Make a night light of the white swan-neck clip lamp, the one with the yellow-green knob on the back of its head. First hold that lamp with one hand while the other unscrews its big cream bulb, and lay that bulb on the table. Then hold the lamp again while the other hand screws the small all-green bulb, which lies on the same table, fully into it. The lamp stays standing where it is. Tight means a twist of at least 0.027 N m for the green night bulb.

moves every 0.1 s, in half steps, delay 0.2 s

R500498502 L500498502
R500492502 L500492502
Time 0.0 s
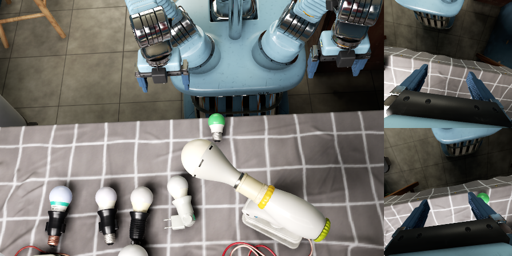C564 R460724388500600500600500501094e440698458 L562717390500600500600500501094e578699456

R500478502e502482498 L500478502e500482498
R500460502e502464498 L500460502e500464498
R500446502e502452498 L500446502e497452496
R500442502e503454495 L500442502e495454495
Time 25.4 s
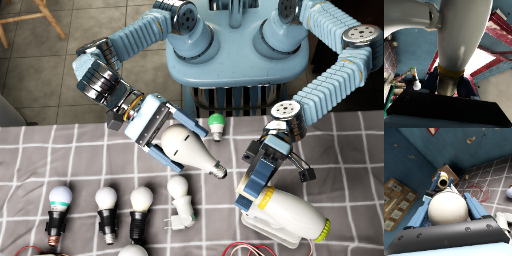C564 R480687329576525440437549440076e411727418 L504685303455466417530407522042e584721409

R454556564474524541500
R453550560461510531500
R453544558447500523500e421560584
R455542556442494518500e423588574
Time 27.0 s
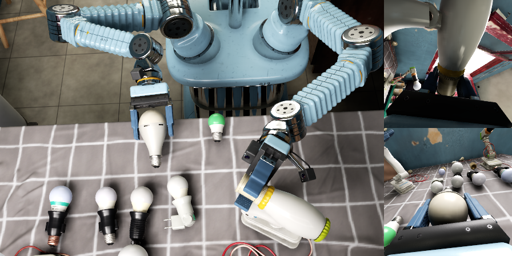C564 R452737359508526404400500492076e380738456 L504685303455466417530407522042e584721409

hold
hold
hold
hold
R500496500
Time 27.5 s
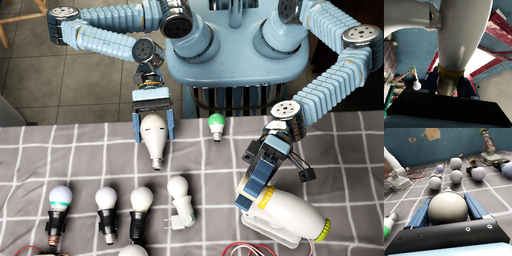C564 R452741359507527404400500492076e380739455 L504685303455466417530407522042e584721409

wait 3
R500498502
R500502502
R500506502e499512494
R502508502
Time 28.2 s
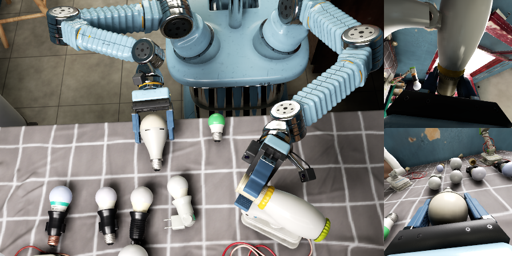C564 R452741358507527404400500492076e380739455 L504685303455466417530407522042e584721409

R502506502
R502506502
R500506502
R500508502
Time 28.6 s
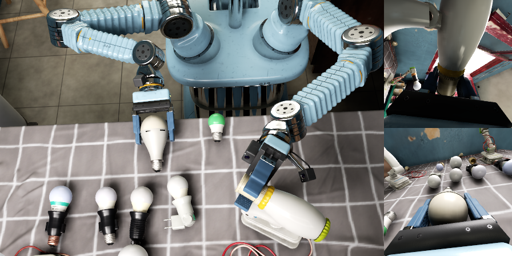C564 R452743358507527404400500492076e379741455 L504685303455466417530407522042e584721409

R500496502
hold
hold
R502496502
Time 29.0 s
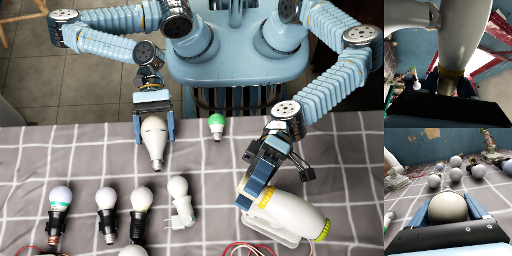C564 R452744358507527404400500492076e379741455 L504685303455466417530407522042e584721409

hold
hold
R502496502500500500518
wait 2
R500496502
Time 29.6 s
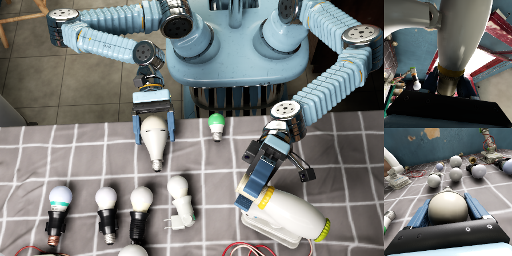C564 R452744358507527404400500492084e379741455 L504685303455466417530407522042e584721409

R501490504
R501480508
R501464516
R500444526
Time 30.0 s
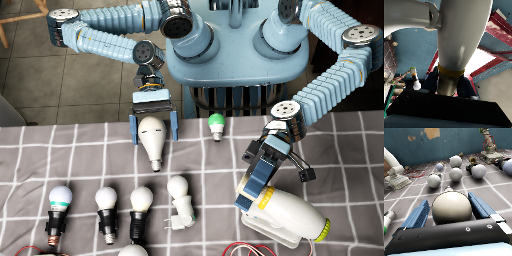C564 R452743359507527404400500492094e379741455 L504685303455466417530407522042e584721409

R509432531498502500497
R524432533496504503500e516454499
R547446529494506503497
R571464525491508506500
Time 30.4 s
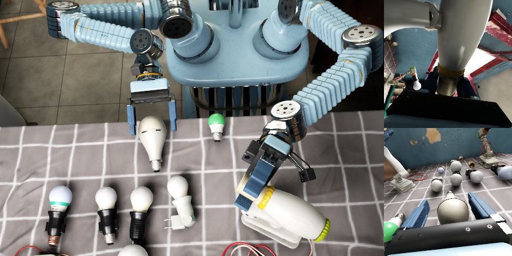C564 R452734363507527404400500493091e380735458 L504685303455466417530407522042e584721409

R589484522491510506497
R595496521492508503500
R593506521494506501497
R589516522498502498500e579436450
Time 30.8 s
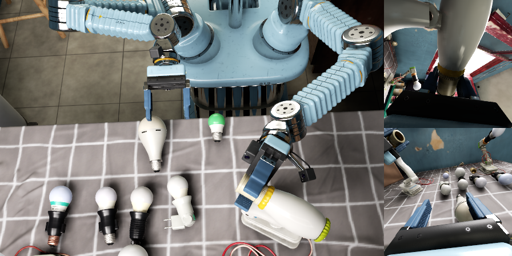C564 R464727368501522402400497498085e388722452 L504685303455466417530407522042e584721409

R583520523499500496497e575450453
R577522522501498496500e570460458
R562518518499498496497
R545512513
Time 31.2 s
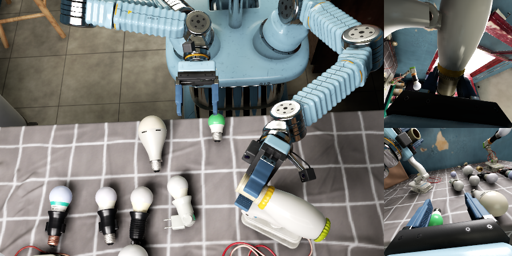C564 R481730372499519402400498501079e404708443 L504685303455466417530407522042e584721409

R526506508502498498497
hold
R505498503500500500497
hold
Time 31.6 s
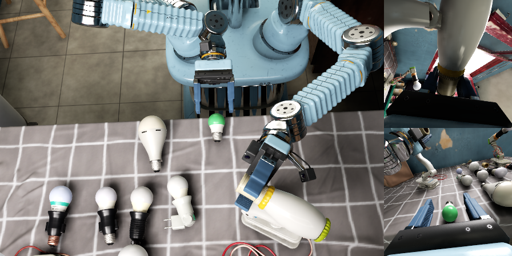C564 R491733374500519402400500500073e413703438 L504685303455466417530407522042e584721409

R502496502500500500497
R500498500
R499506496
R499514492
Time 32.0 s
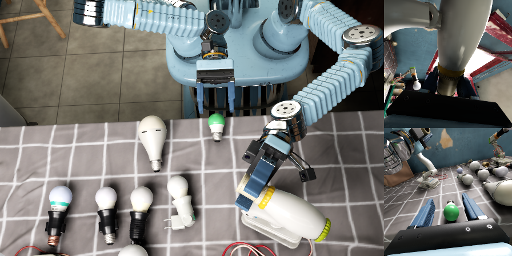C564 R491733374500519402400500500067e414702438 L504685303455466417530407522042e584721409

R499528484500498500500
R501538480502498500500
R500542478e505524467
R501538482e505526467
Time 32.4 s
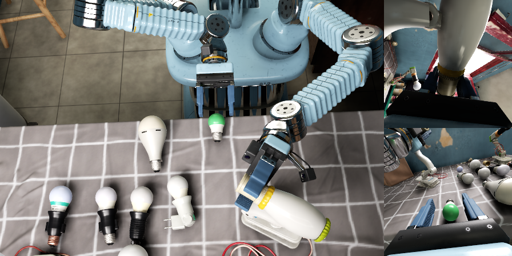C564 R491737372501520402400500499067e414703436 L504685303455466417530407522042e584721409

R500530486
R501520492
R501508496
hold
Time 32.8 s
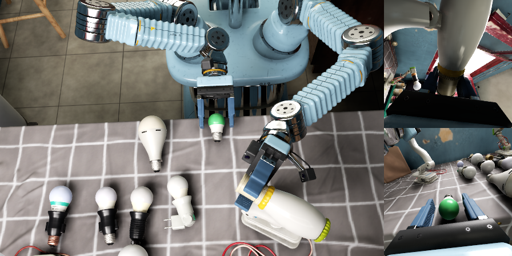C564 R491745368501521402400500499067e415708430 L504685303455466417530407522042e584721409

hold
R500496502500500500497
hold
R500496502500500500497
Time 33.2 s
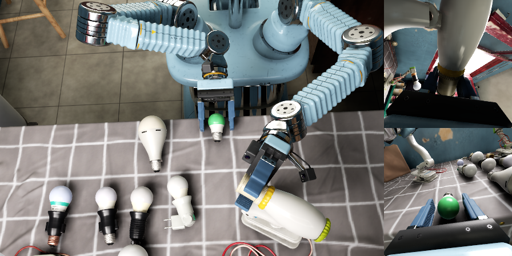C564 R491746367501521402400500499067e415708429 L504685303455466417530407522042e584721409

hold
R500498502500500500497
hold
R500498502500500500497
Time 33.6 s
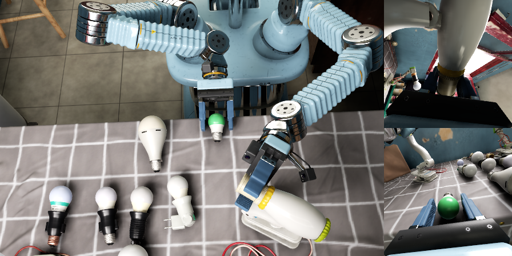C564 R491746367501521402400500499061e415708429 L504685303455466417530407522042e584721409

hold
R500496502498500500497
hold
R500496502500500500497
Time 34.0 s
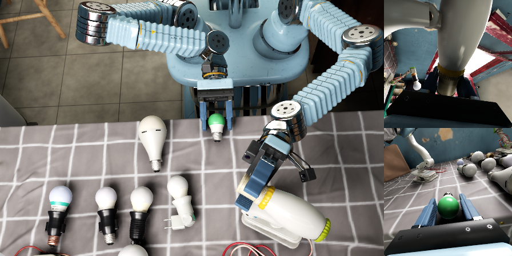C564 R491746368501521402400500499055e415708429 L504685303455466417530407522042e584721409

hold
R500496500500500500497
hold
R500498502500500500497
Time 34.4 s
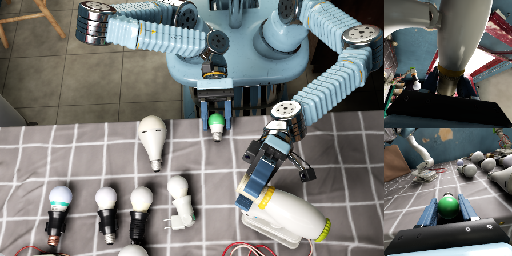C564 R491746368501521402400500499049e415708429 L504685303455466417530407522042e584721409

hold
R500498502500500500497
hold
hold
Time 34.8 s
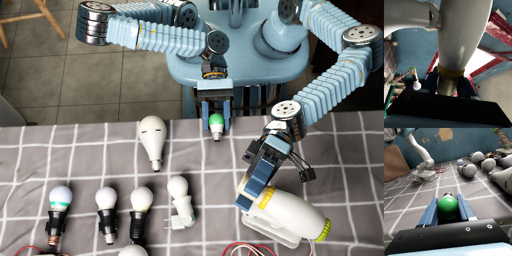C564 R491746367501520402400500499044e415708429 L504685303455466417530407522042e584721409

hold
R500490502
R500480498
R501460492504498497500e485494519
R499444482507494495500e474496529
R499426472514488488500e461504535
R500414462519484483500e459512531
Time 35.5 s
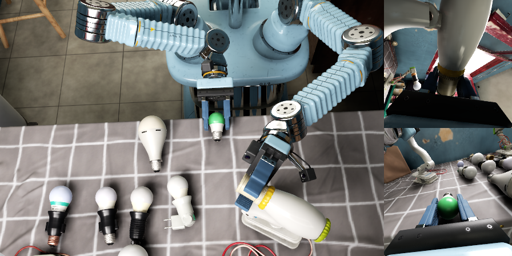C564 R491743367502521402400501499044e414707431 L505685303455466417530407522042e584721409

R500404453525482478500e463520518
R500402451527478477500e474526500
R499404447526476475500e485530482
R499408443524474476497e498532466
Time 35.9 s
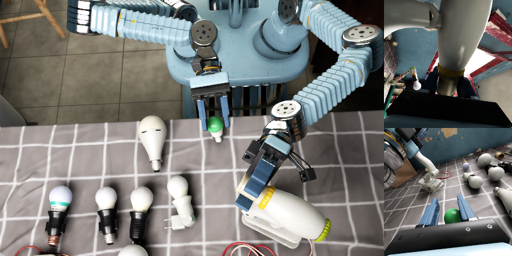C564 R491728359513533407401512490044e407708437 L505685303455466417530407522042e584721409

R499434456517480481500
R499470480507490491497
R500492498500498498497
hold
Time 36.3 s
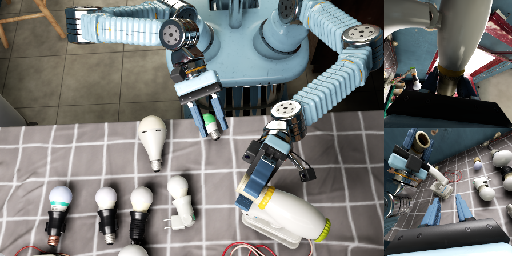C564 R491711349533545417407529479038e406714433 L504685303455466417530407522042e584721409

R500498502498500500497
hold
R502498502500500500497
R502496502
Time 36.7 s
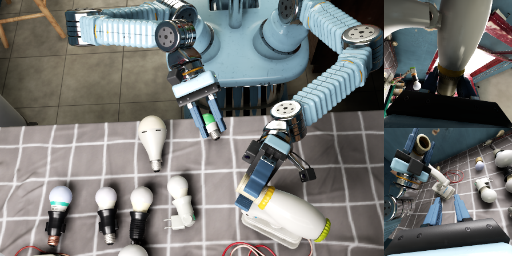C564 R491711348534545417407530478032e406714432 L504685303455466417530407522042e584721409

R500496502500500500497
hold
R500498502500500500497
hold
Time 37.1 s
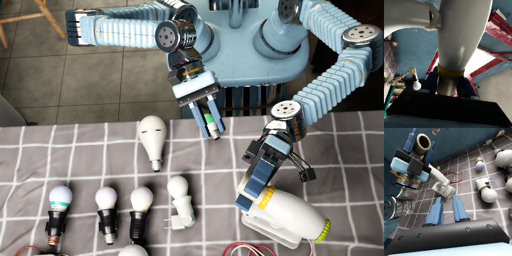C564 R491711348534545418407530478026e406714432 L504685303455466417530407522042e584721409

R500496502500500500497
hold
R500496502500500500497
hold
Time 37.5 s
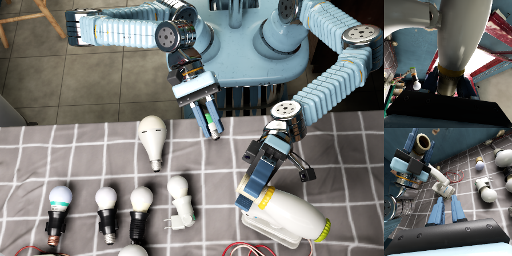C564 R491711348534545418407530478020e406714432 L504685303455466417530407522042e584721409

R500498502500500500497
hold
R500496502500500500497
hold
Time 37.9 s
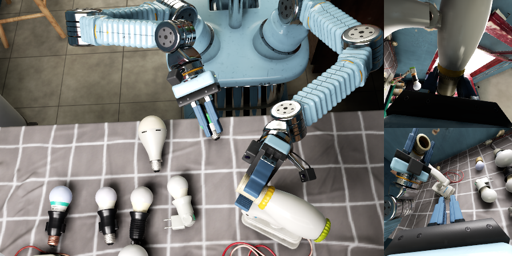C564 R491711348534545418407530478014e406714432 L504685303455466417530407522042e584721409

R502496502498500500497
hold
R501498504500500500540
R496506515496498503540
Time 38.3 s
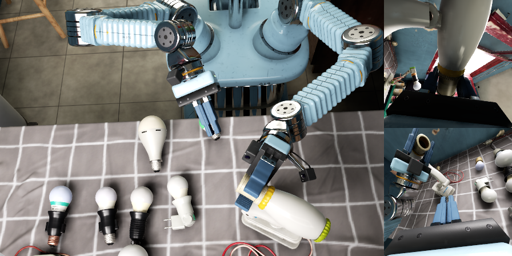C564 R491711348534545418407530478006e406714432 L504685303455466417530407522042e584721409

R492518528493496505540
R487536547486492511540
R484552563482488513529e443540536
R482562574476484514500
